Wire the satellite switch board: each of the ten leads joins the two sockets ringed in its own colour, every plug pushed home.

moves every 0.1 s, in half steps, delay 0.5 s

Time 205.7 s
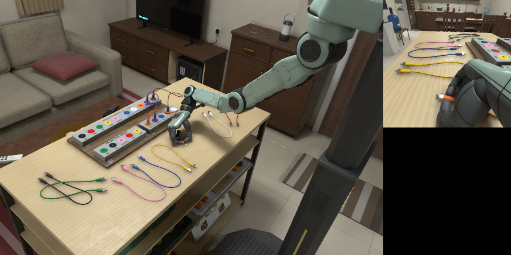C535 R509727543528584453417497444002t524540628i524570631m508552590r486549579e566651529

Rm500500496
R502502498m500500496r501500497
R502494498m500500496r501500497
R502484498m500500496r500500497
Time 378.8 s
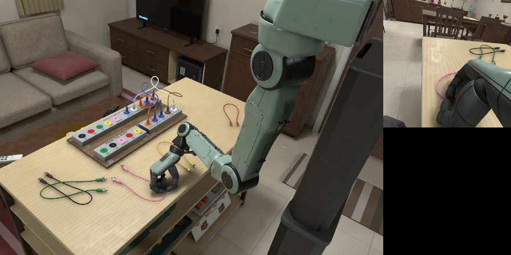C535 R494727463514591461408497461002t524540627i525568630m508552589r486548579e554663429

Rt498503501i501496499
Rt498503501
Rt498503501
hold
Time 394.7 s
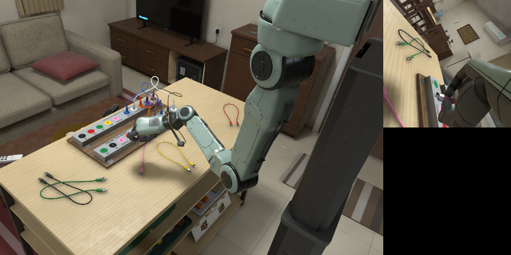C535 R458699509454581536413466466000t523542629i525566631m508554576r486552567e554663429

R473502520534488506500
R473502522532490506500i500495498
R473504518532492504500
R477502515526492503500
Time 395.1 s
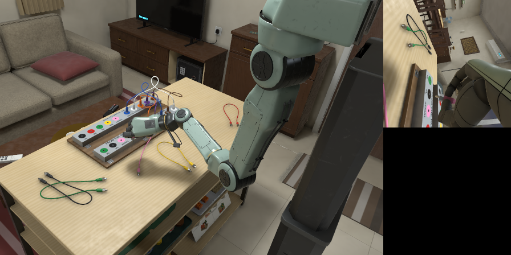C535 R452697515446567551418472450000t523541629i525566630m508554576r486552567e552663431

R483502511518494503500
R494502506510498501500
hold
R500498500
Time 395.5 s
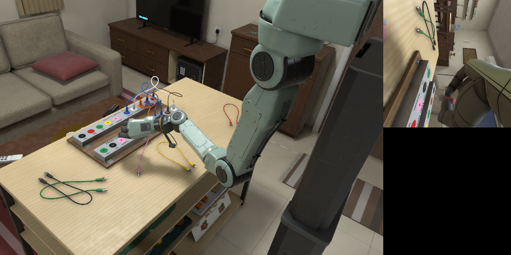C535 R445697520439551561423482438000t523541629i525566631m508554576r486552567e550662434

hold
R500502502
R496516506500500496500
R489530509502498494500
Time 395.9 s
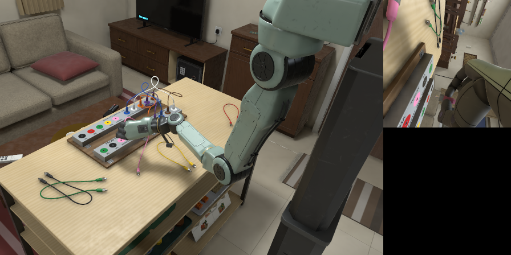C535 R442697522436542565426489434000t523541629i525566631m508554576r486552567e548662437

R483532515502498492500
R481528519502500492500
R481520519502500494500t500507497i501494496
R483516515t501508497i502493496
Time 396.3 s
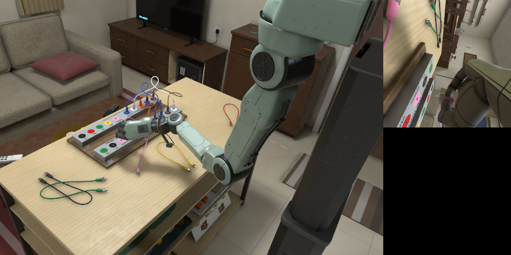C535 R442698522437543565426489434000t523541629i525566631m508554576r486552567e548662437

R487510511t501509496i502492495
R494510506t501506498i501495498
R496508504
R498510500
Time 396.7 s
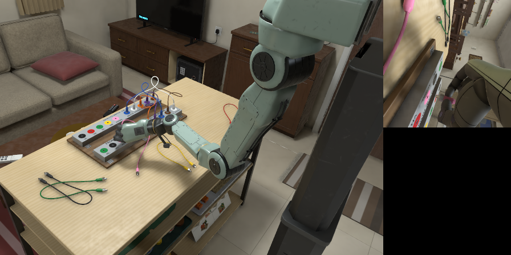C535 R438705526439545565426495433000t523541629i525566631m508554576r486552567e544660441

R500508500
R502508500
R502506500
R500504500
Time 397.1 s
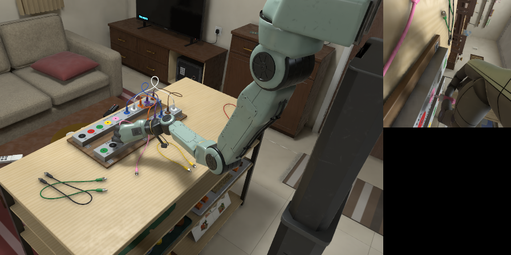C535 R436707528439545565426495433000t523541629i525566631m508554576r486552567e541659445

R500504500
hold
Rt501507497i501494496
Rt501508497i501492496
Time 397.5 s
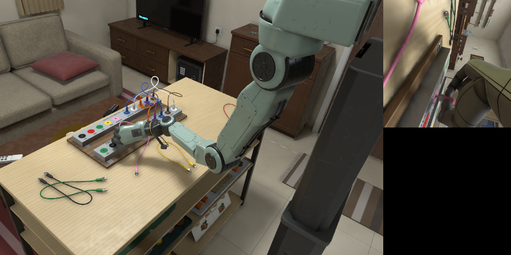C535 R436709528439545565426495433000t523542629i525567631m508554576r486552567e541659446

Rt502510495i502490494
Rt503515492i503486491m500500501
R500504500t503518491i504484490
R500508500i503484490
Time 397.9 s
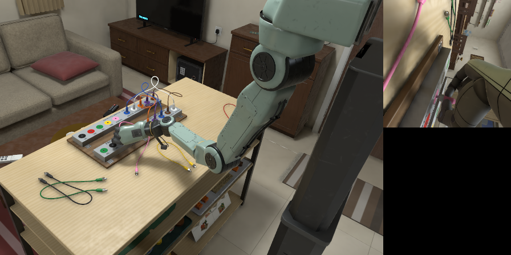C535 R436709528439545565426495433000t523542629i525567631m508554576r486552567e541659446

R502510500m500500499
hold
R500508500
hold
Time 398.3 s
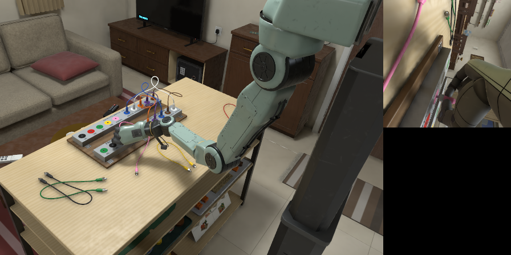C535 R436709528439545565426495433000t523542629i525566630m508554576r486552567e541659446

hold
hold
R500512500t503521488i504480487
R502516502
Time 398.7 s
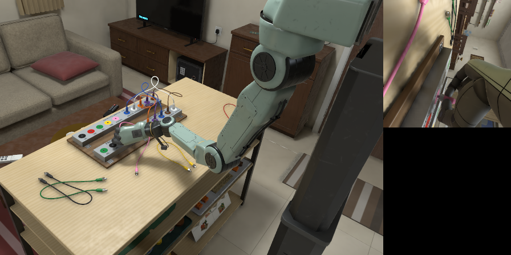C535 R436710528439545565426495433000t523542629i525566631m508554576r486552567e541659446

R502518502t503522487i504479486
R502522502
R502520502
R504524502
hold
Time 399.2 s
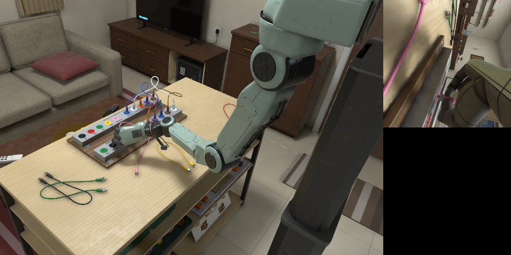C535 R436710528439545565426495433000t523542629i525566630m508554575r486552567e540659446

R502522502
R502516502
R500510500
hold
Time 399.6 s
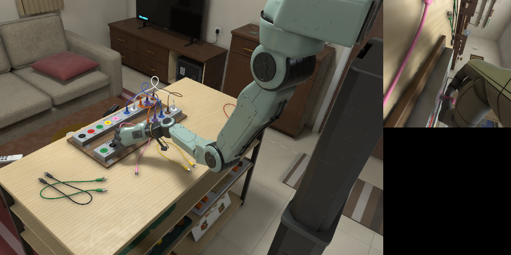C535 R436711528438544565426495433000t523543629i525567631m508554575r486552567e540658447

hold
R500504500t502520488i504481488
R500498500t501516491i503484491r500500499
R500492500t501512494i502488494
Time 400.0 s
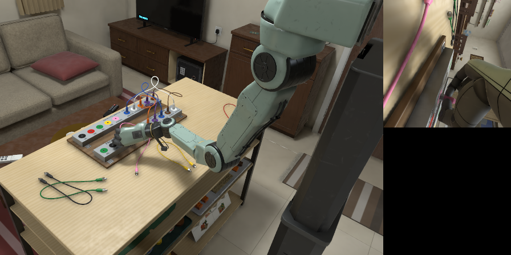C535 R436711528438545565426495433000t523543629i525567631m508554575r486552567e540658447

R500488500t500508496i501492496m500501499
R500482500t500505497i501494497
R500478500i501495497
R500482502i501495498m500499501r500500501
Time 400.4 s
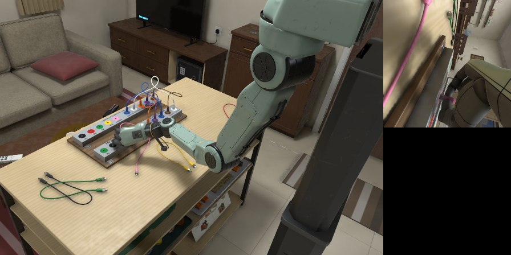C535 R436711528439545565426495433000t523543629i525567631m508554575r486552567e540659446

Rt499504498i501496498m500499502
Rm500499503r500499502
R500496500m500499503r501499502
Rt498503498i500497498m500499503r501499503
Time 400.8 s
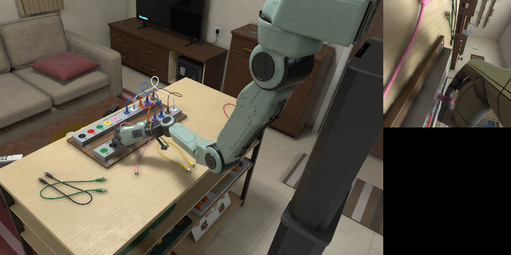C535 R436709528439545565426495433000t524542629i525566631m508555575r486552567e541659446

R500498500m500500503r500499503
R500500500t499502499i500498499m500500502r500499502
Rt500501500i500499500m500500499r500500499
Rt501500500i501500500r500501498
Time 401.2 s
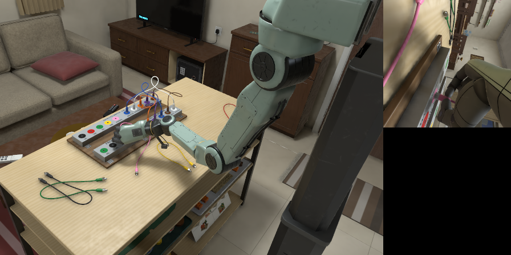C535 R436708528439545565426495433000t524542629i525567631m508554577r486551568e541659445

Rt500499500i500501500
Rt500499500i500501500
Rt500498500i500502500
Rt500496500i500504500
Rt500495500i499505500
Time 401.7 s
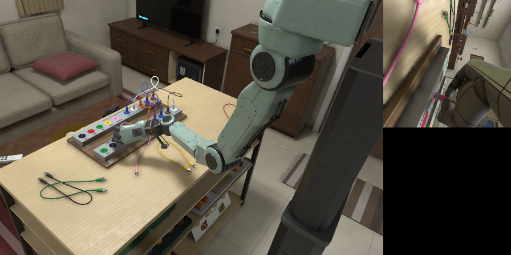C535 R436708528439545565426495433000t523542629i525567631m508553580r486550571e541659445

Rt499497500i499505500m500500503r500499502
Rt499500500m500499506r500498506
R502500496i500502499m500500507r500498508
R513494485m500500507
R526486471r500499504
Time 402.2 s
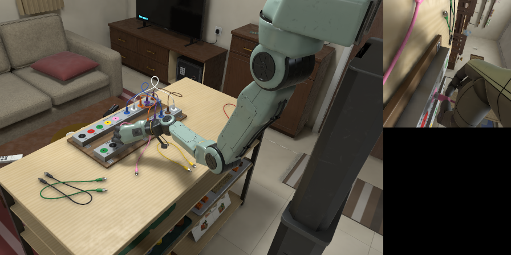C535 R436708528439545565426495433004t524538629i525570631m508553578r486551569e541659445

R534470462m499500503r500499503
R536460460
R532466464498500500500m500500501r500500501
R526478469496502498500m500500501
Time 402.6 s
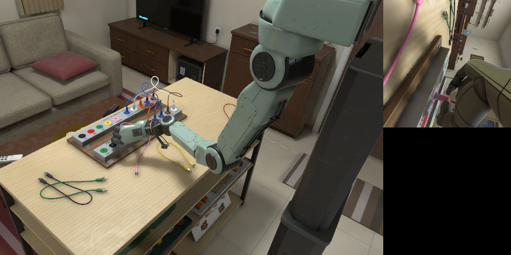C535 R437708528439545565426495433007t523537629i524574631m508552585r486549576e541659445

R517490481486504495500
R509498490476506491500
R504502496473508488500
R504504494469508486500
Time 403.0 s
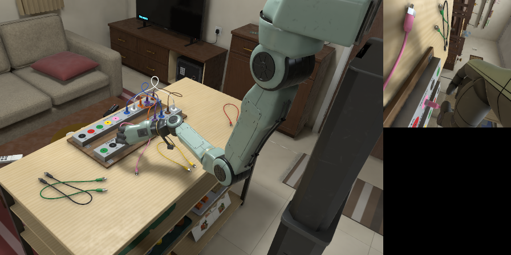C535 R444701519439545565426495433007t523537629i524575630m508552589r486548580e548662436

R506506492467508486500
R506506492467510486500
R506508492467510486500
R507510490467508486500
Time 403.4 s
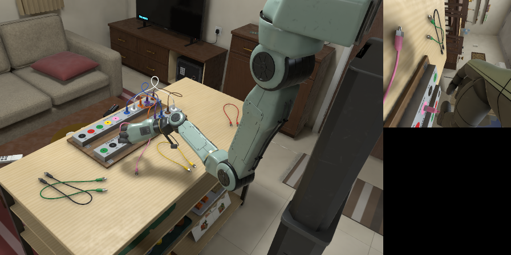C535 R448700515445559560422490438007t523537629i524575630m508552589r486548580e551663432

R509514490467508484500
R508512492467508484500
R509512490467510486500
R507512490467510486500
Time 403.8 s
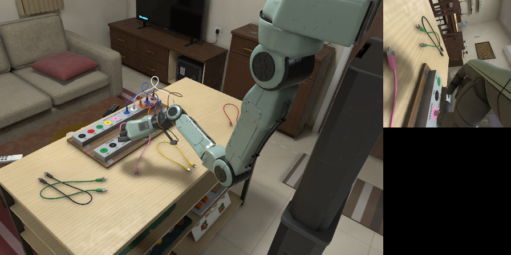C535 R450702513455575548418485446007t523537629i524575630m508552589r486548580e549662435

R509514490467508486500
R508512492467508486500
R509512490467508484500
R507512490467508484500
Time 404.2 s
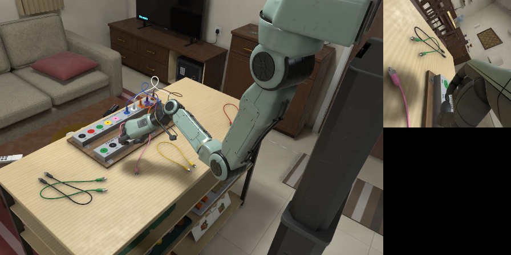C535 R452705510466590529412482455007t523537629i524575630m508552589r486548580e545661440

R507512490467510486500
R509512488467510486500
R509512490467508486500
R509514490469508486500
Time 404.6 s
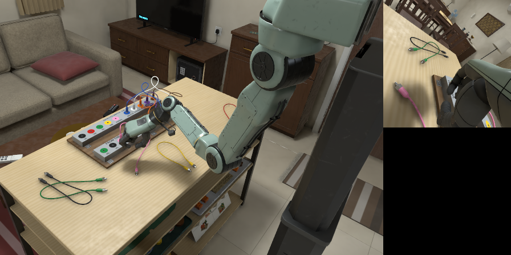C535 R454709507478597507408481467007t523537629i524575630m508552589r486548580e542659446

R509514490469510486500
R509514490467510486500
R509514490467508486500
R509512490469508486500
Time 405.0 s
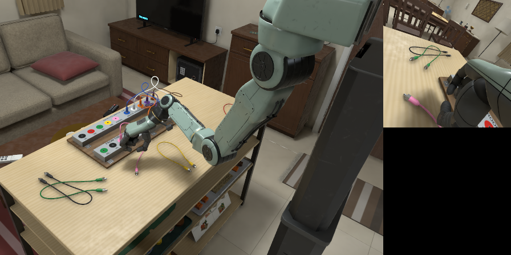C535 R457712504488598483404485478007t523537629i524575630m508552589r486548580e538656452

R506510492475506489500
R504506494482504491500
hold
hold
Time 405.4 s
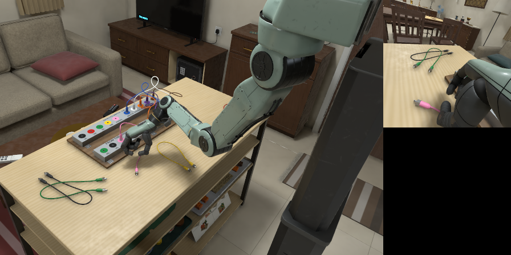C535 R459715501496591459401491488007t523537629i524575630m508552589r486548580e535653459

R500500500500500500500
hold
hold
R503514484500498500500
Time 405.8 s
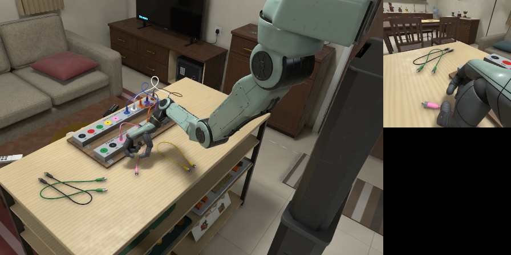C535 R460716498501583444400497493007t523537629i524575630m508552589r486548580e532649466

R504526466500496500500
R504534456500494500500
R504534458502494500500
R504530472
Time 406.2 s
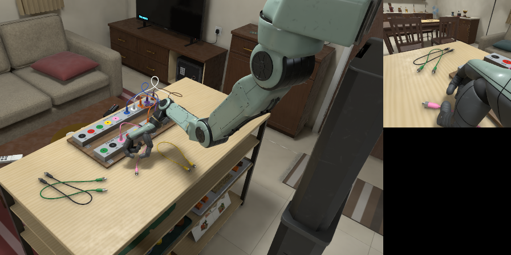C535 R460716498502583444400497493007t523537629i524575630m508552589r486548580e532649466

R503524486500498500500
R500522494
R500520496
R500514498t499500500
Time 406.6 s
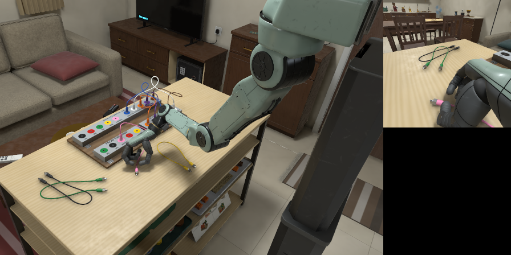C535 R461722491504583444401497489007t523537629i524575630m508552589r486548580e532651463

Rt499501500i500499500
Rt498504500i500495500
hold
Rt498503501i500495500
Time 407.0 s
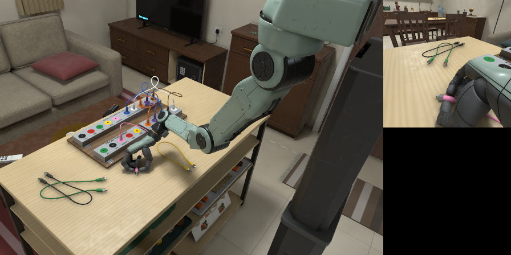C535 R462727488504583444401497488007t524537629i524575630m508552589r486548579e532651461

Rt498502501i500495500
Rt498502501i501495500
Rt498498501i500499500
Rt499503499i501495498m500500499r500500499
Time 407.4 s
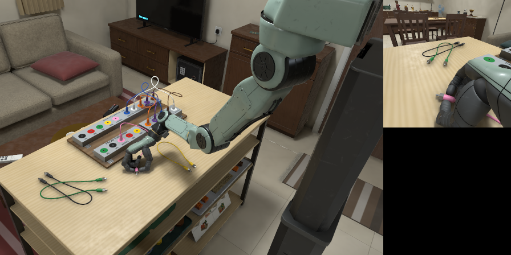C535 R462727488504584445401497488004t524539628i524572631m508552589r486548579e532651461

Rt499508497i502491495m500500496r500500497
Rt499511496i502489494r500500496
R502510496m500500496
R502504496m500500496r501500496
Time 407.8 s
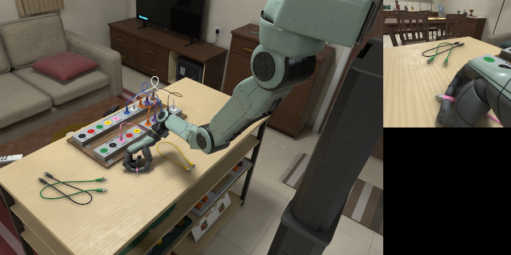C535 R462727488504584445401497488001t524541628i525568631m508552589r486548579e532651461

R500494496t499511495i502491495m500500496r501500497
R500486496m500500496r500501497
R500476498t500509496i501492496m500500496r500501497
R500472500t500506498i500495498m500500496r500501497
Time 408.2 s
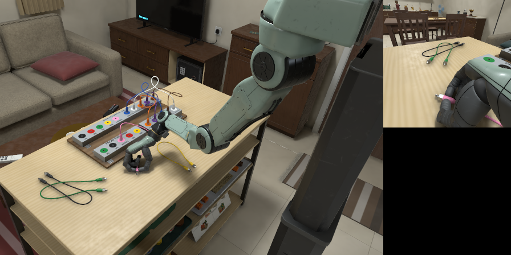C535 R461727488504584446401497488000t525541628i525566630m508552586r486548576e532651461

R500472500t500504498i500496498m500500497r500501497
R500484500i501496498m500501497r500501497
R500496500
Rt501505498m500501499r500501498
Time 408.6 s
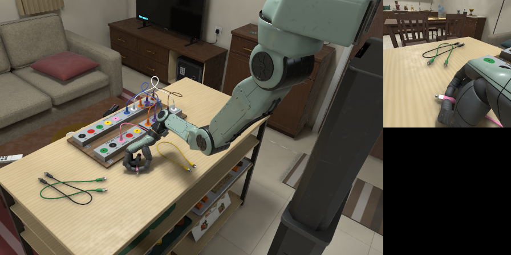C535 R462725488504583445401497488000t523541628i525566630m508552581r487549572e533652460

hold
R500496500
R492476498504500498500
R484454495508502496500
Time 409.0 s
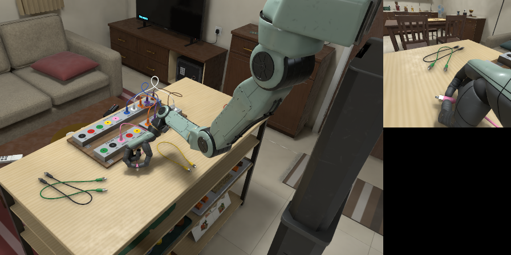C535 R462721488504583445401497488000t522541628i525566630m508553576r487550568e534653458

R478434495512502495500r500501500
R476420493514504495500t501507497i501494497
R472408492518504495500t501508496i501493496
R470404492520506493500t501509496i501492496
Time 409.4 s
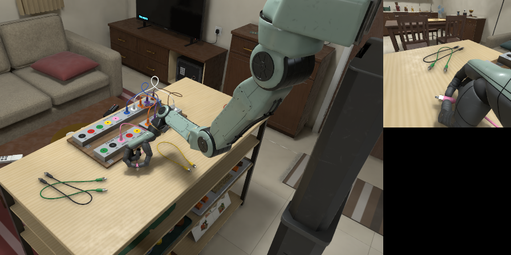C535 R461720488504583445401497488000t522541628i525566630m508554576r487551567e534653458

R468402492522508493500t502510495i502491495
R464402494522508495500t502511495
R458404500522508495500i502491495
R452408505524510495500t501512495i501490495
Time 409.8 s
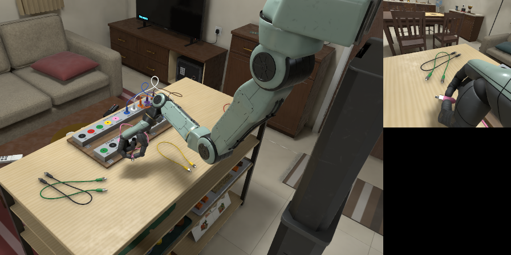C535 R457704487506588454400502491000t522541628i525566630m508554576r487552567e535655453

R443414511524510495500
R437420516524510495500
R433426522524512495500t502511495
R428432528524512497500t501507497i501493496m500501499
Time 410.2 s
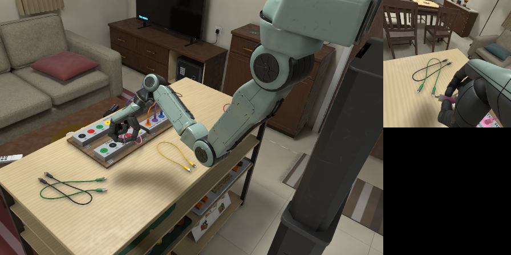C535 R449683487508595470400508498000t523541628i526566630m508554576r487552567e532655450

R424440534524512497500i501493497
R422448540526512497500t501508496i501492496
R423458550526512497500t502510495i502491495
R426468560526512497500t502511495i502490494
